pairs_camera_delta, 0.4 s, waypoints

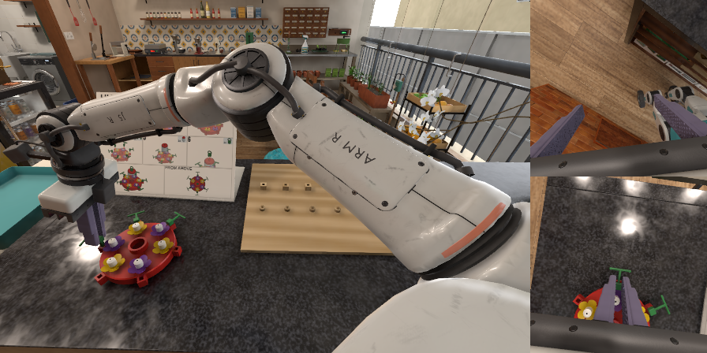R -365 128 490, -27 79 55, 6 -56 83, 11. L -494 208 -23, 0 83 56, 76 -36 53, 128. Base. Head -40 34. Camera 437, 0 -83 -56

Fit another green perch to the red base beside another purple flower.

R: position x=+0 y=+12 z=+7 grip=-11 | L: position x=+0 y=+0 z=+0 | head pan=+0.1 tilt=+0.0
